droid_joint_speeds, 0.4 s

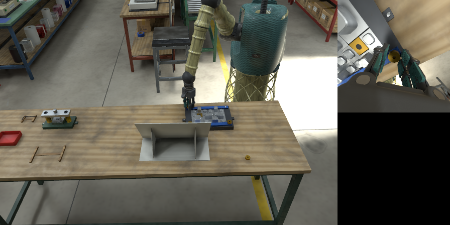R joints 137 8 -15 117 -165 20 2, 623 -395 65, 0 0 -100, -54 -84 0, 34. Torso joints 697. Base. Camera 2095 -18 1276, -72 -26 -64, -30 95 -5

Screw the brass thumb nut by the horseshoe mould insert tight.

[0.00, 0.00, 0.00, 0.00, 0.01, -0.01, -1.94, 0.69, 0.000, 0.000, 0.000, 0.000]
